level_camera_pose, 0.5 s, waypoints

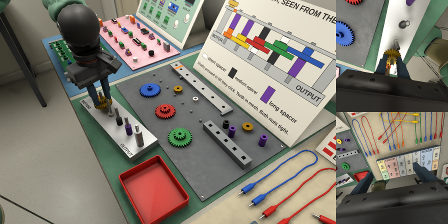R 227 202 84, 0 100 0, 51 0 -86, 110. L -204 429 506, 0 100 0, -72 0 -69, 26. Camera 485, -3 70 72, 100 4 0
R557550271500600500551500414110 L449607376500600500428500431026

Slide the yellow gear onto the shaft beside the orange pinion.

R557551271500600500551500414110 L449611377500600500428500431000
